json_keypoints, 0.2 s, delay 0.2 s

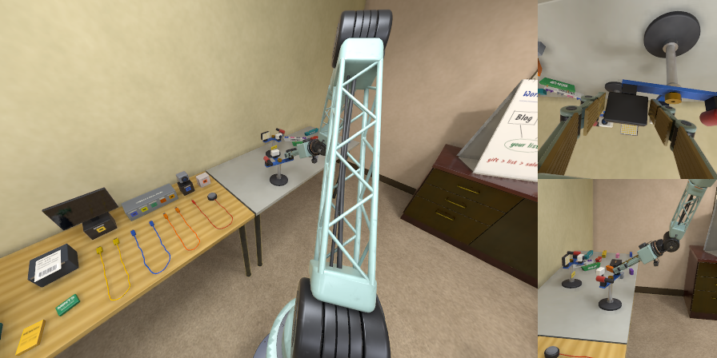R 698 -703 210, 78 -25 -57, 30 95 0, 85. Camera 43 150 812, 57 -55 -61, -69 -72 0
{"arm": {"points": [604.5, -673.8, 279.1, 682.5, -753.6, 210.5, 714.0, -653.4, 210.3]}}

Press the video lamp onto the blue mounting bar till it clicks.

{"arm": {"points": [592.2, -670.0, 287.0, 669.2, -753.7, 218.4, 703.0, -645.1, 218.1]}}
